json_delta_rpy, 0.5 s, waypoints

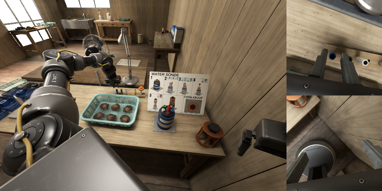R 369 -125 359, 19 -23 -95, 6 -97 25, 110. L 521 697 111, 29 24 -93, 64 -77 0, 27. Head 40 41. Camera 115 55 631, 58 49 -65, 64 -76 0

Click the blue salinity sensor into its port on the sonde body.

{"right": {"position": {"x": -0.2, "y": -0.6, "z": -0.1}}, "left": {"position": {"x": -1.5, "y": -0.5, "z": -41.0}, "rotation": {"roll": 0.3, "pitch": -0.2, "yaw": 0.2}}}
